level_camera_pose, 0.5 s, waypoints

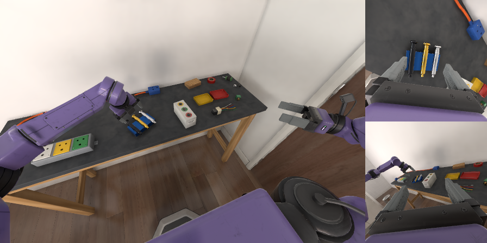R 379 348 345, -87 7 49, 49 21 84, 94. L -247 458 442, -4 92 40, 64 -28 71, 94. Camera 577, 0 76 65, 100 0 0
R595587336413507549549521584094 L438614360496592540564472571094

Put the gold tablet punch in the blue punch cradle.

L439611358496587549565465568094
